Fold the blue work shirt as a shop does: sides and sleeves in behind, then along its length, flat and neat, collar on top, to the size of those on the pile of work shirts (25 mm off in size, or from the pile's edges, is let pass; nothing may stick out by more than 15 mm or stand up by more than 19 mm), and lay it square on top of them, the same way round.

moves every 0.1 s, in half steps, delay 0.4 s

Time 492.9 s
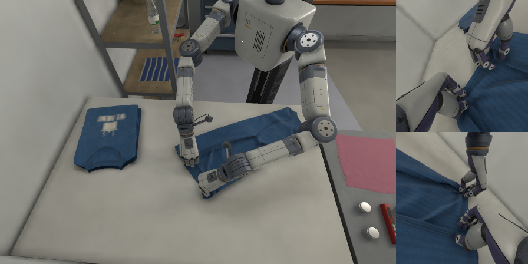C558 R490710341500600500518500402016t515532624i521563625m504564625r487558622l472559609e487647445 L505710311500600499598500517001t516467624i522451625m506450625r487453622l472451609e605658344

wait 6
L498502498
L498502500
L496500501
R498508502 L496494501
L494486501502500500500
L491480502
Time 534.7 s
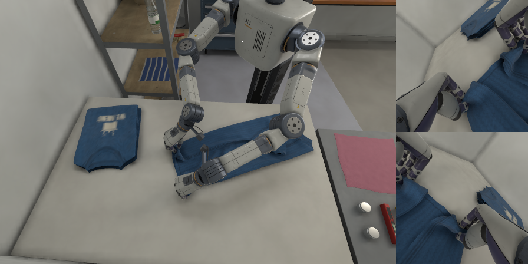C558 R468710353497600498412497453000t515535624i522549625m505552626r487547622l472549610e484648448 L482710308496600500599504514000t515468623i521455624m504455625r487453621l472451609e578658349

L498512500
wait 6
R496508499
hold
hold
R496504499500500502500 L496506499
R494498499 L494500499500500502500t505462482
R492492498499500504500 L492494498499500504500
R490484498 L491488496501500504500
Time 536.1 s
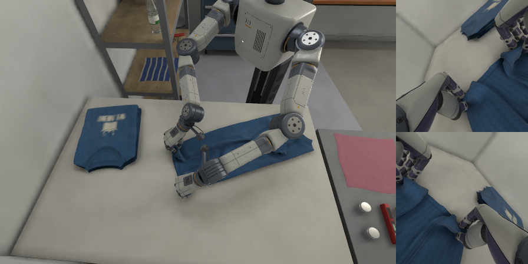C558 R468710353497600498412497453000t515536624i522549625m505552626r487547622l472549610e484648448 L482710308496600499599504514000t515468623i521455624m505455625r487453621l472451609e579658349

R490480498497500505500 L489482496501500506500
R486478497497500505500 L485478495498500508500t505463481
R484480497496500507500 L483478494498500508500
R480480496496500509500 L481480494498500510500
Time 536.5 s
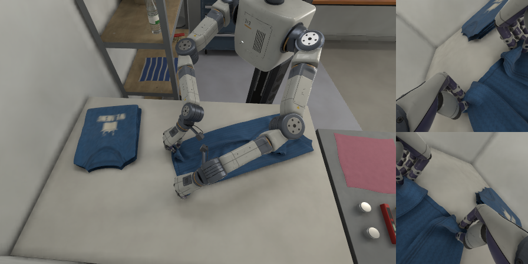C558 R467708353495600498412495453000t515536624i522549625m505552626r487547622l472549610e483647448 L481709307495600499599505514000t515467623i521454624m505455625r487453621l472451609e579658349

R480482496496500509500 L479484494498498510500
R478482496494500509500 L479486494498498510500
R480488496494500509500 L481486494498500510500
R482492496496500507500 L485490495500500508500
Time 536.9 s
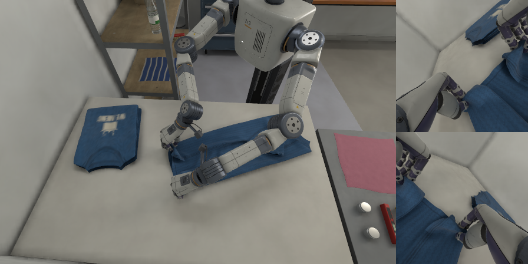C558 R464704352490599495412489453000t515536624i522549625m505552626r487547622l472549610e482645449 L478704306489599499599511513000t515467623i521454624m505455625r487453621l472451609e577657349

R487494495497500505500 L487494495501500506500
R489494496 L489496496499500506500
R492498498500500502500 L493496496
R498500500500500502500
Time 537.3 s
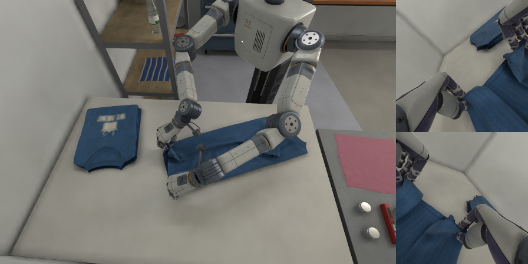C558 R459700351483598491413481454000t515536624i522550625m505552626r487547622l472549610e481644449 L473701305482598498597518514000t515467623i521453624m505455625r487453621l472451609e574657350

L500500500
hold
hold
hold
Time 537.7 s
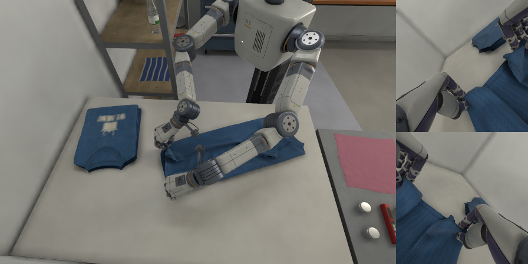C558 R457699350482598491414479454000t515536624i522550625m505552626r487547622l472549610e481644449 L471700304479598497597521514000t515467623i521453624m505455625r487453621l472451609e573656350

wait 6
R505490503 L506490501
R511480504 L511478504
R515474505500500502500 L515472505500500502500
R519472506498500502500e489480504 L517470508
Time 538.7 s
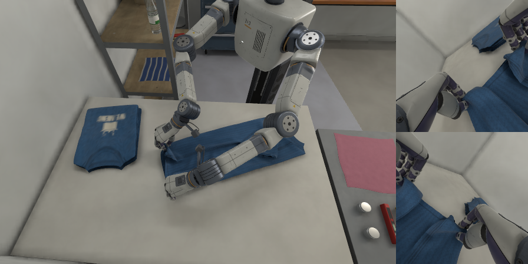C558 R457700350481598490414479454000t515536624i522550625m505552626r487547622l472549610e481644449 L471700304479598497597521514000t515467623i521453624m505455625r487453621l472451609e573656350

R519468508498500502500 L521468506500500502500
R523464509500500502500 L525462509499500504500
R527458509500500502500 L529456510
R533456511499500504500 L534452513501500504500
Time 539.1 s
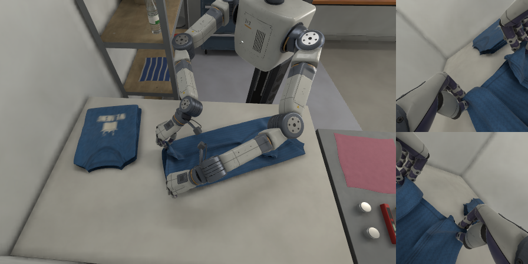C558 R460695351480598490414478454000t515536624i522550625m505552626r487547622l472549610e480642450 L474695305478598497597522514000t515467623i521453624m505455625r487453621l472451609e577656349

R534450513497500504500i496476487 L538446514501500504500e555484483
R538446516497500504500 L542446515499498504500
R542444517497496504500t506539479 L547442518499496506500
R543442517497494505500 L553444521501496506500
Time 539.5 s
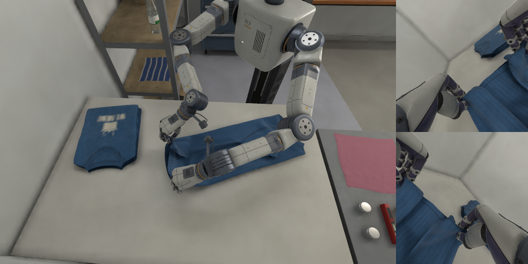C558 R465687353479597489414476454000t514536624i522550626m505552626r487547622l472549610e477638451 L479687307476597496596524514000t515466623i521453624m505455625r487453621l472451609e586656346

R545442517499494506500e496468501 L555444519501496506500
R545442517499496506500e498460500 L555444519501496506500
R544448515497496505500 L551448519499494506500
R544450515497494504500 L549448518499494506500
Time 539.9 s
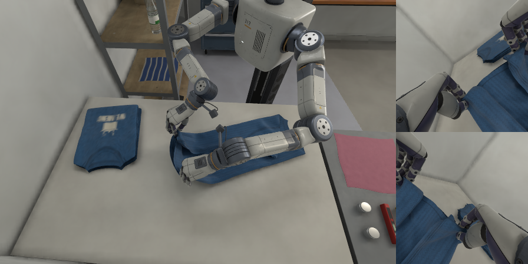C558 R474674357475596485417471453000t514537624i522550626m505552626r487547622l472549610e474632453 L490673311472596495595528516000t515466623i521453624m505455625r487453621l472451609e602652342

R540452516499494504500 L547452518501496504500
R536456515499496504500 L544456515501496504500
R533460511500496502500 L538464514
R529466508500496502500 L534468511500498502500
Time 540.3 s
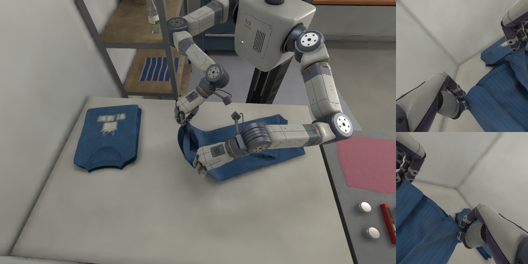C558 R484662360472594482420467451000t514537624i522550626m505552626r487547622l472549610e474625453 L501661315468594493592533520000t515466623i521453625m505455625r487453621l472451609e615648341

R525472509498496502500e505478497 L529472510500496502500
R523476509498498502500e504470499 L525476509
R519478508500498502500e506462499 L523478509500498502500
R517480506500498502500e506468499 L519482508
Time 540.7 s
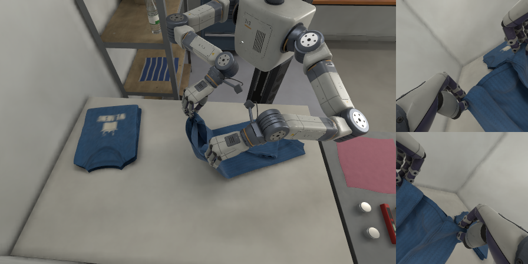C558 R491654363471594481422465449000t514537624i522550625m505552626r487547622l472549610e475622453 L509654318466594492591535522000t515466623i521453625m505454625r487453621l472451609e623645341

R512488502e504484499 L511490504
hold
hold
hold
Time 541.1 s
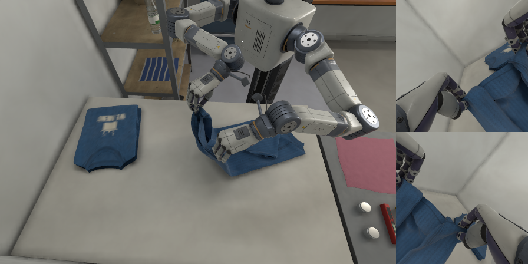C558 R495649365470593479423463447000t514537624i522550625m505552626r487547622l472549610e476615453 L514649320464593491590537523000t515466623i521453625m505454625r487453621l472451609e629642342

hold
hold
hold
hold
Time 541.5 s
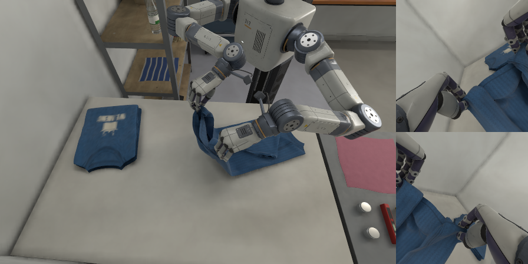C558 R496648365470593479424463447000t513537624i522550625m505552626r487547622l472549610e476613452 L515648320464593491590537523000t515466623i521453625m505454625r487453621l472451609e630641342

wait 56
R497500504 L500500498
R496500507 L503498496
R496500511 L504498493500498502500
R496500511 L504500491
R496500509 L504500493
R496500507
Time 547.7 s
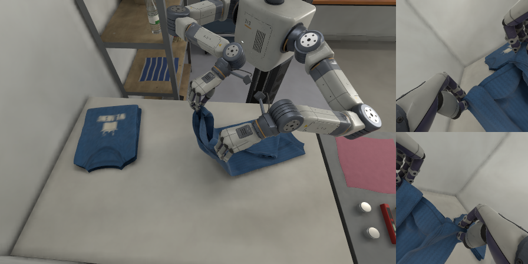C558 R496648365469593479424463447000t513537624i522550625m505552626r487547622l472549610e476613453 L515648320464593491590537523000t515466623i521453625m505454625r487453621l472451609e630641342

L500500498
R498500502
hold
hold
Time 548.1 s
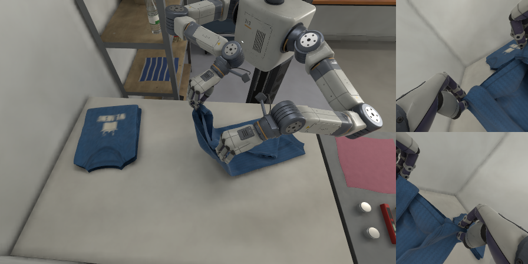C558 R495648367470593479424463447000t513537624i522550625m505552626r487547622l472549610e474614454 L516648318464593490589538524000t515466623i521453625m505454625r487453621l472451609e631641343

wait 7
B499501500
B495504497
B488511493
R504498501500498502500 B480519489
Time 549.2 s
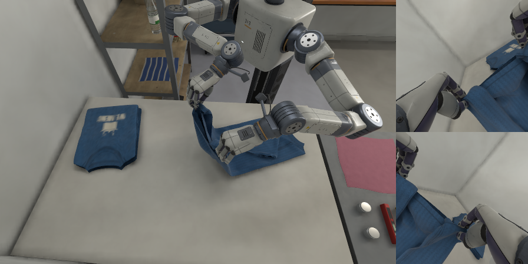C558 R495648368470593479424463447000t513537624i522550625m505552626r487547622l472549610e474614455 L516648318464593490589538524000t515466623i521453625m505454625r487453621l472451609e631641343

B471526485
B465531481
B459535478
B453538476
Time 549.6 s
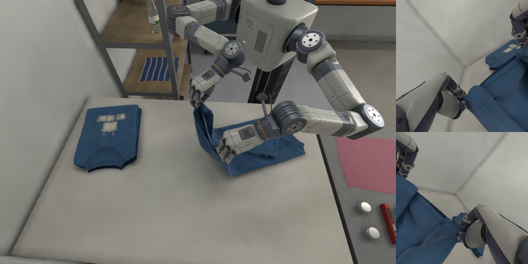C558 R498648369469593479423463448000t513537624i522550625m505552626r487547622l472549610e480614456 L519648319464593491590537522000t515466623i521453625m505454625r487453621l472451609e635641341

L502498500 B450540474
B448540474
B447539474
B448537474
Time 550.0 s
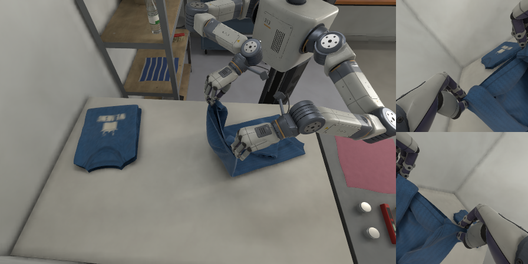C558 R512648373468593481421462452000t513537624i522550625m505552626r487547622l472549610e495614461 L530648322463593493591537517000t515466623i521453625m505454625r487453621l472451609e645641338

B450534475
B454529478
B459525481
B468520485
